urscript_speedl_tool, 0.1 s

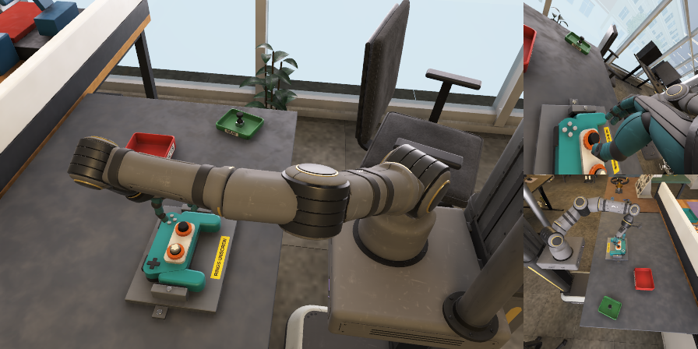R -151 577 491, 1 100 1, 84 -1 55, 43, tips 13 12 104, 20 67 106, 5 67 105. Base. Camera 1560, 1 70 72, 100 -1 0

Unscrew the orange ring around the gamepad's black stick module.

speedl(in_tool([0.000, 0.000, 0.000, 0.00, 0.01, 0.02]), a=5)
rq_move(119)
set_thumb([0.000, 0.000, 0.000])
set_index([0.000, 0.000, 0.000])
set_middle([0.000, 0.000, 0.000])
set_base([0.000, 0.000, 0.00])
